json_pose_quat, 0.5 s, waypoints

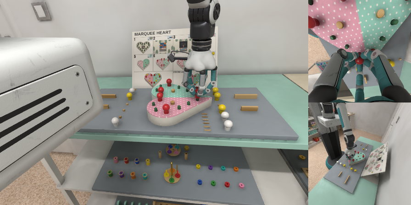R 589 -116 897, 0 0 -100, 67 -74 0, 17, tips 0 -17 145, 16 -5 145, 10 13 146, -10 14 146, -16 -5 145. Base. Camera 58 -228 1179, 75 42 -52, 45 -89 -8
{"arm": {"position": [0.589, -0.116, 0.897], "rotation": [0.001, -0.933, -0.360, 0.001], "gripper": 0.017, "thumb": [0.000, -0.017, 0.145], "index": [0.016, -0.005, 0.145], "middle": [0.010, 0.013, 0.146], "ring": [-0.010, 0.014, 0.146], "little": [-0.016, -0.005, 0.145]}, "base": [0.000, 0.000, 0.000]}

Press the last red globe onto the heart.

{"arm": {"position": [0.587, -0.115, 0.873], "rotation": [0.000, -0.933, -0.361, 0.000], "thumb": [0.000, 0.009, 0.127], "index": [-0.018, 0.006, 0.117], "middle": [-0.012, -0.017, 0.116], "ring": [0.012, -0.016, 0.116], "little": [0.018, 0.006, 0.117]}}
